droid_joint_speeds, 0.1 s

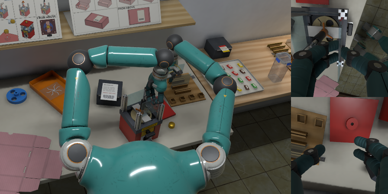R joints 127 50 -81 67 103 -95 -82, 625 -136 164, 0 1 -100, -60 80 1, 47, tips 0 -33 145, 12 32 147, -12 32 147. L joints 149 39 -75 97 118 -97 123, 392 -49 273, 7 3 -100, -86 -51 -7, 0, tips 0 8 145, 12 -7 146, -12 -6 147. Torso joints 348. Base. Camera -631 142 1318, 70 -11 -70, -3 -99 12

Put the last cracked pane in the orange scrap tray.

[0.00, 0.00, 0.00, 0.00, 0.00, 0.00, 0.00, 0.63, 0.000, 0.000, 0.000, 0.000, 0.000, 0.000, 0.000, 0.000, 0.000, 0.26, 0.00, 0.02, -0.37, 0.20, -0.24, -0.22, 1.00, 0.000, 0.000, 0.000, 0.000, 0.000, 0.000, 0.000, 0.000, 0.000, 0.001, 0.000, 0.000, 0.00]
